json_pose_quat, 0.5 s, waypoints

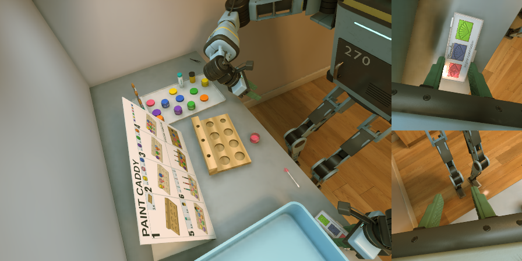R 385 -191 107, -71 27 -65, 36 93 0, 50. L 446 340 16, 3 -13 -99, -98 -20 0, 41. Base. Camera 818 270 683, -19 -56 -80, -90 43 -8
{"right": {"position": [0.385, -0.191, 0.107], "rotation": [0.412, -0.168, -0.892, -0.075], "gripper": 0.050}, "left": {"position": [0.446, 0.340, 0.016], "rotation": [0.042, 0.771, -0.633, 0.052], "gripper": 0.041}, "base": [0.000, 0.000, 0.000]}

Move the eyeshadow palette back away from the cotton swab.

{"right": {"position": [0.386, -0.190, 0.106]}, "left": {"position": [0.446, 0.340, 0.014], "rotation": [0.047, 0.772, -0.632, 0.050], "gripper": 0.060}}
